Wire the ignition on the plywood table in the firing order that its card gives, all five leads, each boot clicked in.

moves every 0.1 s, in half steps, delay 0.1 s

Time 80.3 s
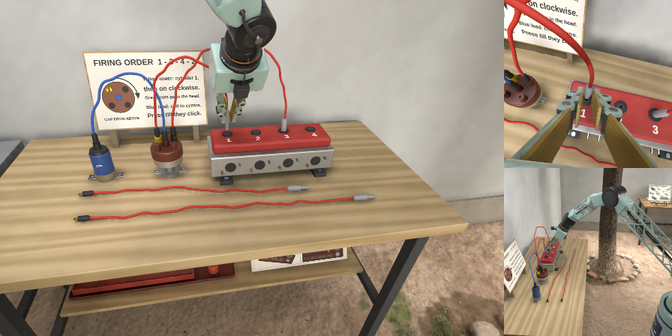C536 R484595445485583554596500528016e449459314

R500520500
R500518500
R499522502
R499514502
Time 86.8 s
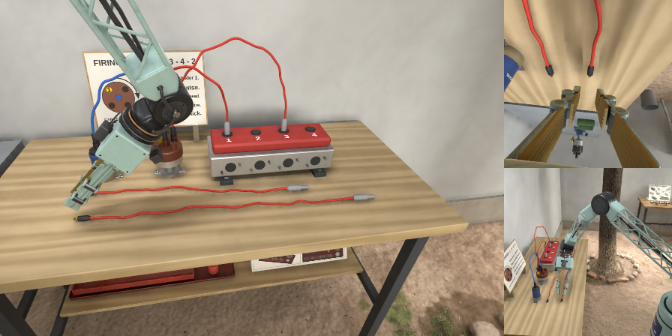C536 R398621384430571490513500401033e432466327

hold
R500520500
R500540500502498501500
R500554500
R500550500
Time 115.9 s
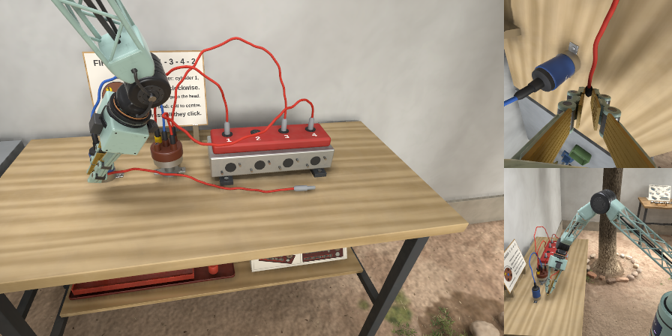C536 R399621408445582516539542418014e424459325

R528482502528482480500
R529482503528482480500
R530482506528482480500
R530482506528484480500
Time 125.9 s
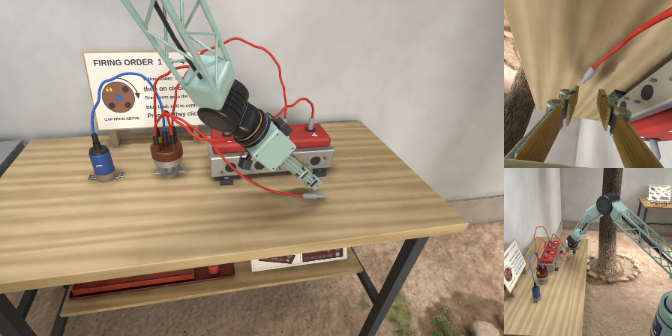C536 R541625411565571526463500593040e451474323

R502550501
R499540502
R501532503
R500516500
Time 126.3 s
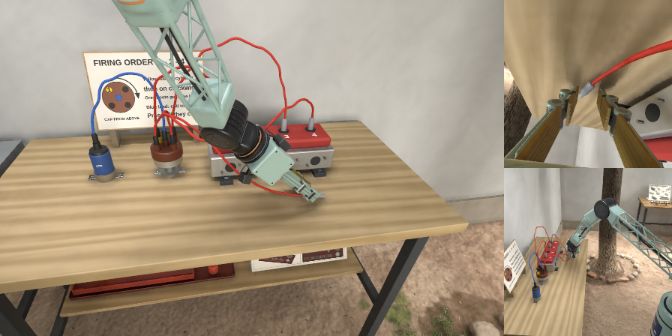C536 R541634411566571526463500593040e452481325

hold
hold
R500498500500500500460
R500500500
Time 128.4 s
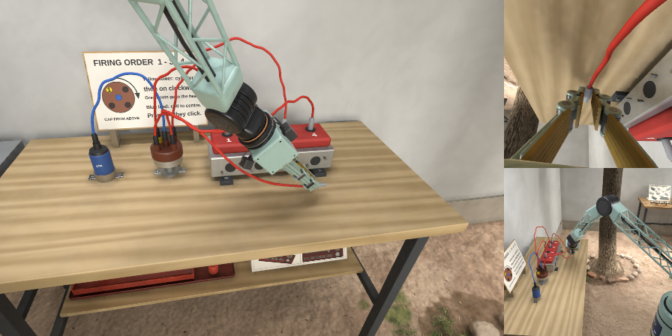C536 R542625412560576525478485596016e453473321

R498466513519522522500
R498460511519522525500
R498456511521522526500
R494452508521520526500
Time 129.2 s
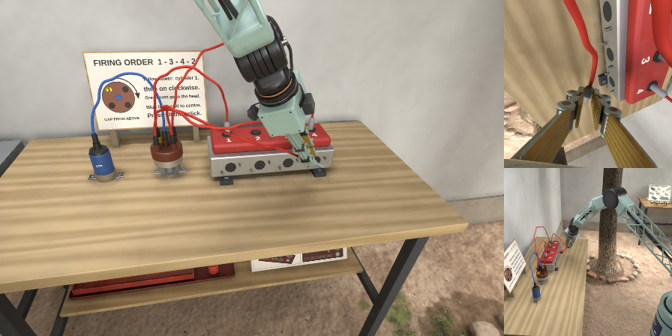C536 R539605417541586531520459589016e455461311

R482448505519520530500
R479452505519520530500
R477458506519520530500
R476470507519518530500
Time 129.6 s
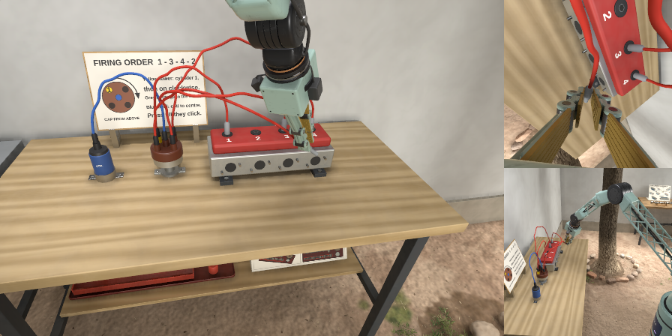C536 R535595418529588537542453578016e456454306

R473482508517518531500
R472494510517518531500
R469498510517518531500
R468498512517518531500
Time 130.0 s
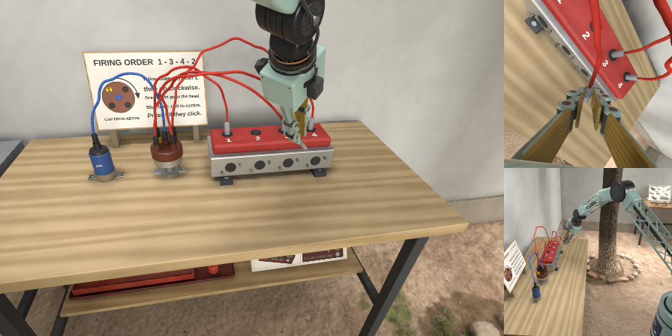C536 R529593420517588544562456564016e459452302

R467500516516518530500
R468502519516518530500
R465502522516520530500
R464502524517520531500
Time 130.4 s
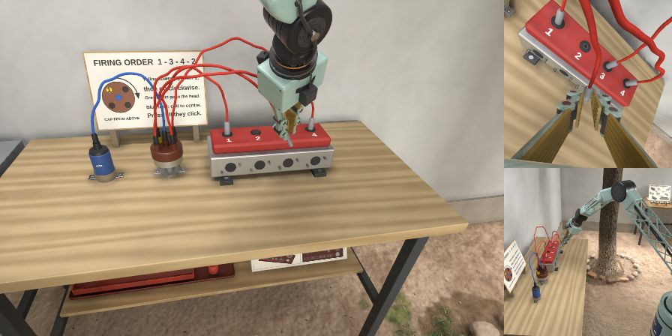C536 R522592424506585552579464549016e460453302

R464502528517518531500
R464504531515518532500
R465504534515518532500
R466504540515518532500
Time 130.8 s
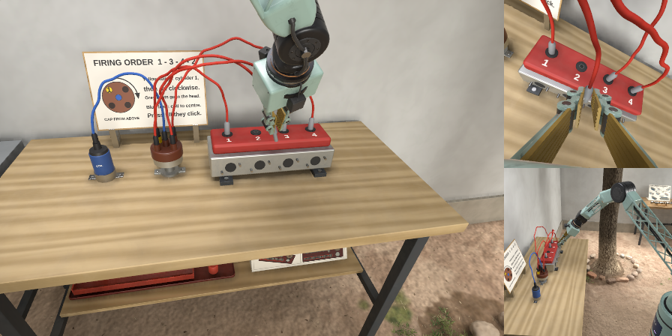C536 R515592431497580560592479533016e462455303

R467502545516518530500
R466504557514516526500
R467506562510512521500
R474508560507508512500
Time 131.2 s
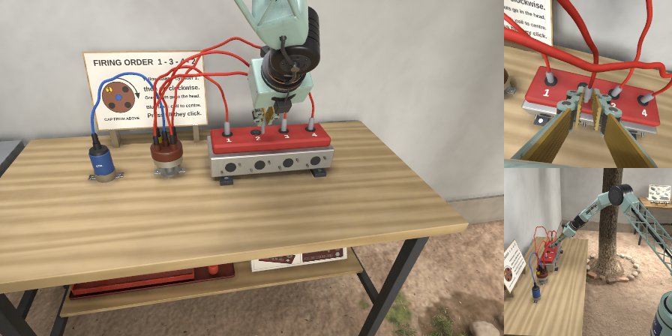C536 R508593444489573567598496520016e462461307

R483504546
R492502526
hold
R500498500502500501500
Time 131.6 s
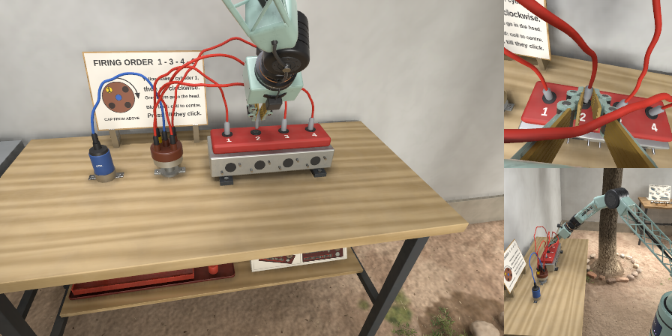C536 R506593449490572569598496519016e461464311

hold
hold
hold
hold
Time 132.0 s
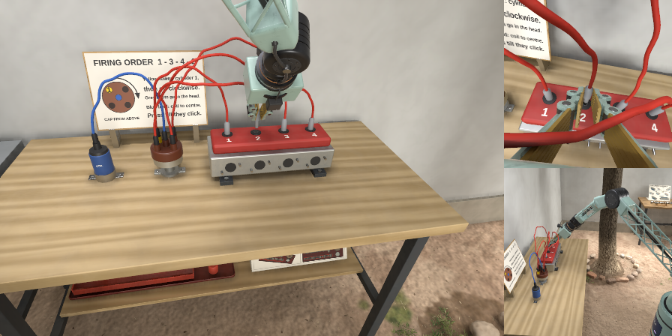C536 R506593449489572569598496519016e461464311

R499510502
R497520501501500503500
R499526502
R500522500
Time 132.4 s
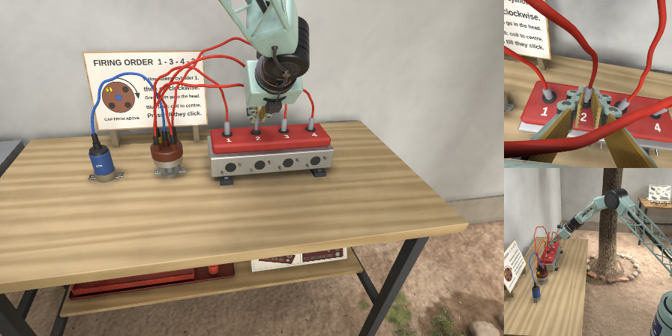C536 R506597449489572569598497519016e462467312

R500520500
R500520500
R500516500
hold
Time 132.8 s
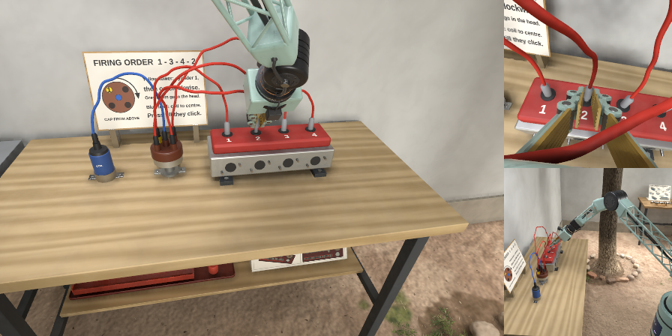C536 R506600449488571569598497519016e463469312

hold
hold
hold
R500510500
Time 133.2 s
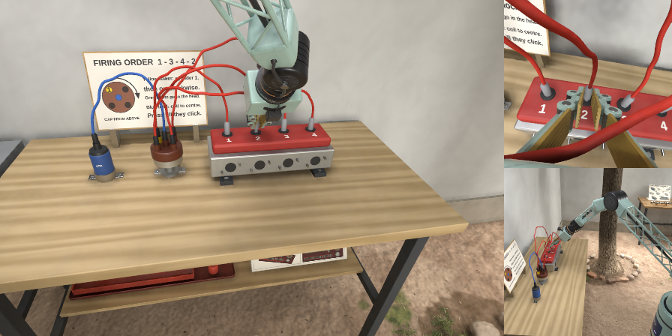C536 R506600449489571569598497519016e463469312

R500518500
R500524500
R500526500
R499532502
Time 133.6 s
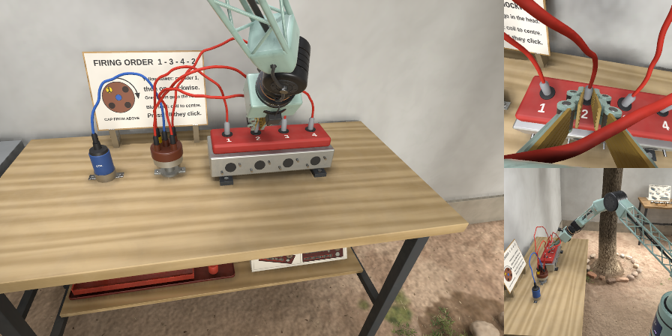C536 R506602449488571570598497519016e463470313

R499534502
hold
hold
R499512502
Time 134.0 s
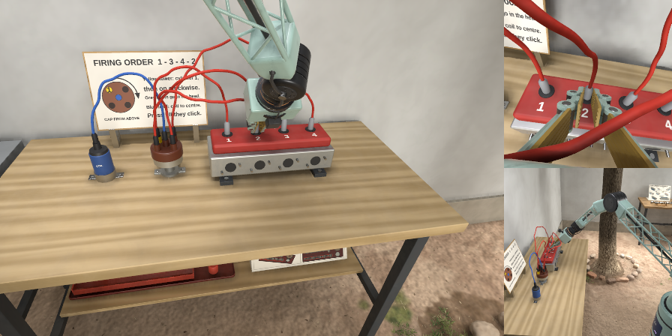C536 R506604449488570570598498519016e464471313

R499500502
R499498502
hold
hold
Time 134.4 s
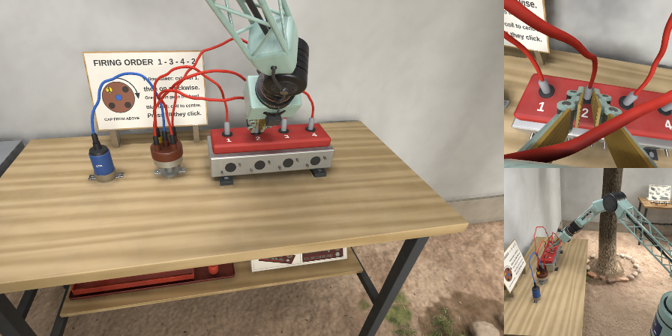C536 R506604449489572569598497519016e463471313

hold
R500498500
hold
R500500500503500499500
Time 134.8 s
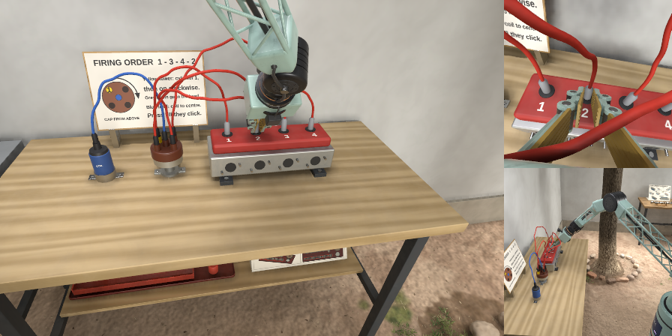C536 R506604449489571569598497519016e463471313

R500498500
hold
hold
hold
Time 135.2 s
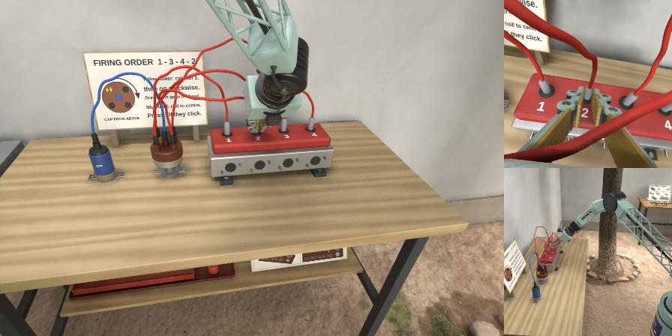C536 R506604449489571570598497519016e463471313

hold
hold
hold
hold
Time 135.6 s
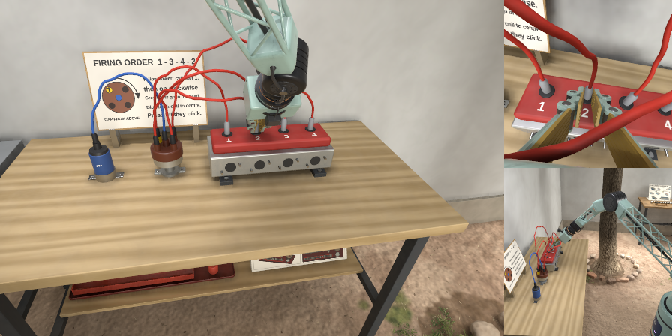C536 R506604449489571570598497519016e463471313

hold
hold
hold
hold
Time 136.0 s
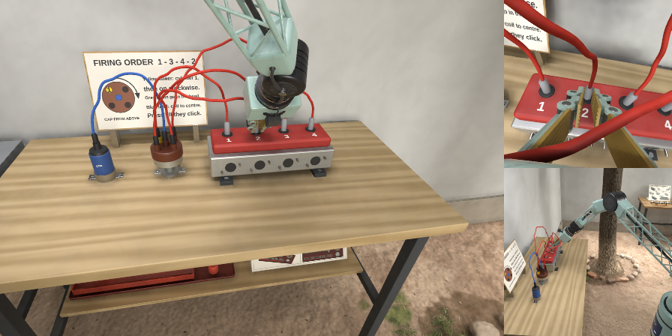C536 R506604449489571570598497519016e463471313

hold
R500500500501500498510
hold
hold
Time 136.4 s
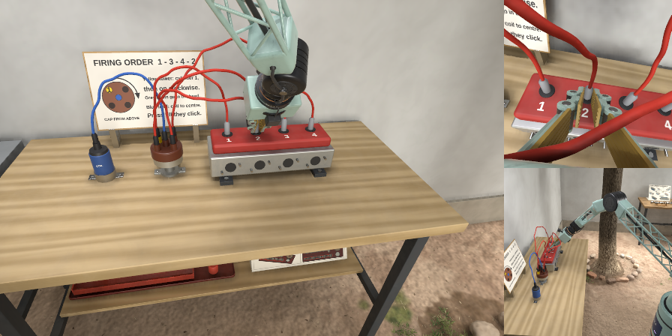C536 R506604449489572569598497519016e463471313

hold
hold
hold
R500492493
R504474473
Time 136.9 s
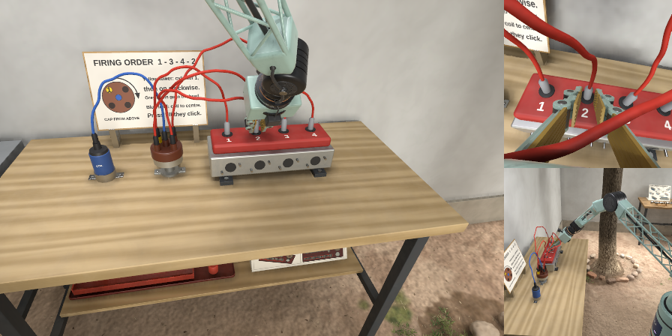C536 R506603448489572569598497519026e463470313

R507452451
R509434431
R509428419499500502509
R509428412
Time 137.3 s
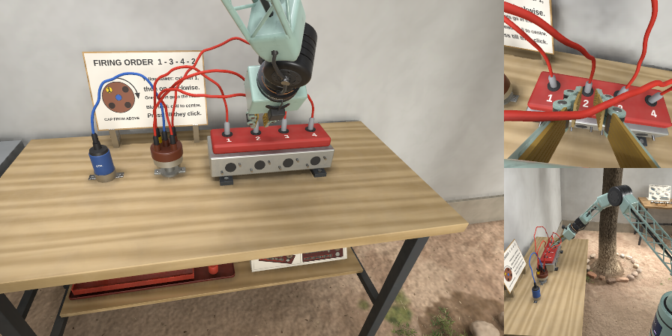C536 R508591435490571570598496518026e462456303

R508430411496498502519
R506434410
R506434407496496502520
R503438407
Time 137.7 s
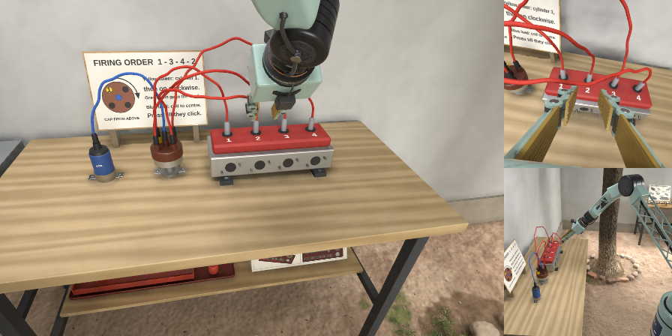C536 R509576416490571570598496518054e461439288

R504444413496498502506
R501454428
R501470450
R500488476
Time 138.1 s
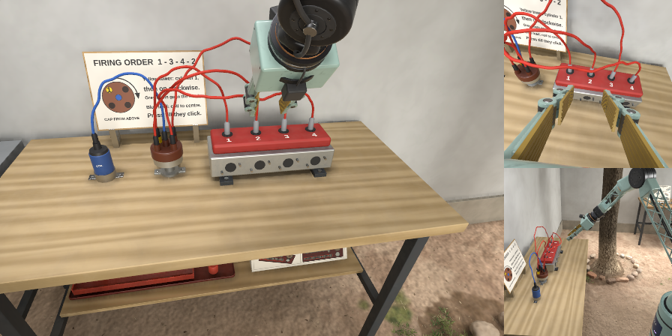C536 R510566401490571570598496518060e458429277

hold
hold
R500500500
hold
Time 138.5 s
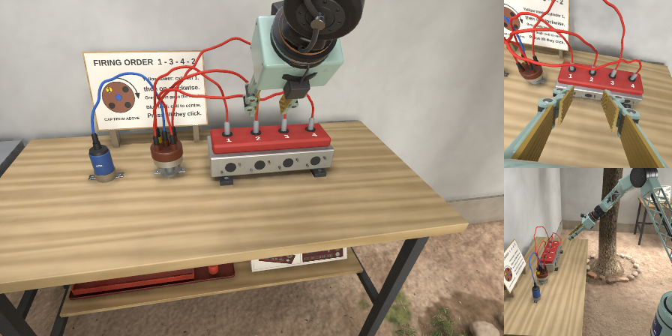C536 R510566400489572569598497519060e458428276

hold
hold
R503498499
hold
hold
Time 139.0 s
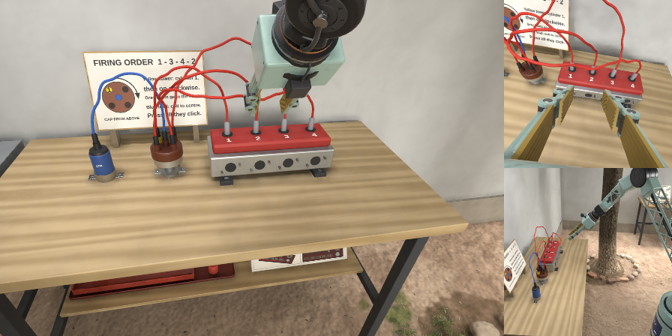C536 R510566400489572569598497519060e459428276

hold
hold
hold
hold
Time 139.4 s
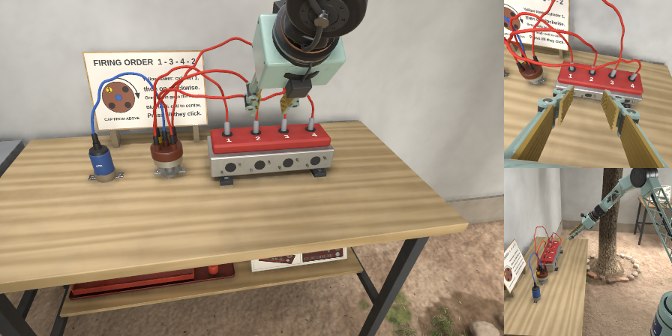C536 R510566400489572569598497519060e459428276

hold
hold
hold
hold
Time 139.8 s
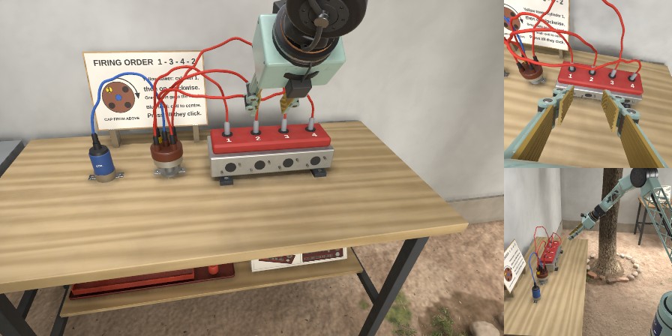C536 R510566400489572569598497519060e459428276

done
